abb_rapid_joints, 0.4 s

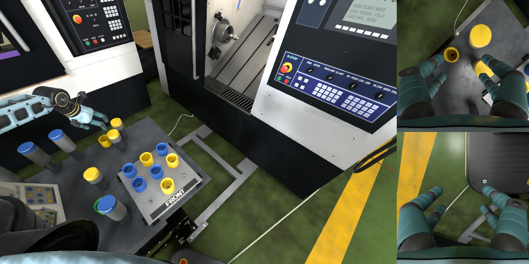R joints 9 16 -114 33 6 -15 17, 87 -234 509, 0 0 -100, 0 100 0, 63, tips 19 -40 131, 19 40 131, -19 40 131, -19 -40 131. L joints 78 90 -95 82 -91 50 -81, 465 603 998, 37 10 -92, 26 -96 1, 60, tips 19 38 131, 19 -38 131, -19 -39 131, -19 38 131. Torso joints 810. Base. Head 17 49. Camera 126 25 1508, 63 19 -75, 30 -96 0
T_ROB_R: MoveAbsJ [8.6,15.7,-114.0,33.0,6.3,-15.2,16.9], vmax, fine, tool0;
T_ROB_R: g_MoveTo 63.2;
T_ROB_R: Set_thumb [18.6,-39.8,130.9];
T_ROB_R: Set_index [18.6,39.6,131.2];
T_ROB_R: Set_middle [-18.6,39.6,131.2];
T_ROB_R: Set_ring [-18.6,-39.6,131.2];
T_ROB_L: MoveAbsJ [78.0,89.9,-95.1,81.9,-90.6,50.4,-81.5], vmax, fine, tool0;
T_ROB_L: g_MoveTo 59.6;
T_ROB_L: Set_thumb [18.7,37.9,131.0];
T_ROB_L: Set_index [18.6,-37.8,130.9];
T_ROB_L: Set_middle [-18.6,-38.6,130.9];
T_ROB_L: Set_ring [-18.6,38.1,130.7];
Set_torso [810.1];
Set_base [0.0,0.0,0.0];
Set_head [17.2,48.7];

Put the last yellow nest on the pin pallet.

T_ROB_R: MoveAbsJ [8.7,16.1,-113.9,33.7,6.1,-15.5,17.1], vmax, fine, tool0;
T_ROB_R: Set_thumb [18.6,-39.2,131.2];
T_ROB_R: Set_index [18.6,39.6,131.4];
T_ROB_R: Set_middle [-18.6,39.6,131.4];
T_ROB_R: Set_ring [-18.6,-39.6,131.4];
T_ROB_L: MoveAbsJ [75.0,78.3,-109.1,60.3,-68.5,33.4,-102.2], vmax, fine, tool0;
T_ROB_L: g_MoveTo 59.9;
T_ROB_L: Set_thumb [18.3,37.5,131.1];
T_ROB_L: Set_index [18.6,-38.1,130.9];
T_ROB_L: Set_middle [-18.6,-38.4,130.9];
T_ROB_L: Set_ring [-18.6,38.4,130.7];
Set_base [0.0,-0.1,0.0];
